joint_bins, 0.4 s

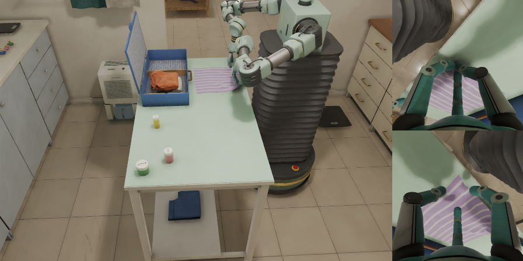R joints 75 34 -90 134 111 -113 31, 338 -120 884, 0 0 -100, -26 97 0, 52, tips 0 -34 146, 30 17 147, -29 17 147. L joints 74 33 -89 133 113 -115 32, 338 113 888, 0 0 -100, 26 96 0, 4, tips 0 3 146, 11 -8 146, -12 -7 143. Torso joints 378. Base. Camera 650 1597 1855, -3 -75 -66, -100 5 -1

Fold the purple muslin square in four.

124 128 127 126 123 129 127 93 128 128 128 128 128 128 128 128 128 128 128 128 128 128 128 128 0 128 128 128 128 128 128 128 128 128 128 128 128 128
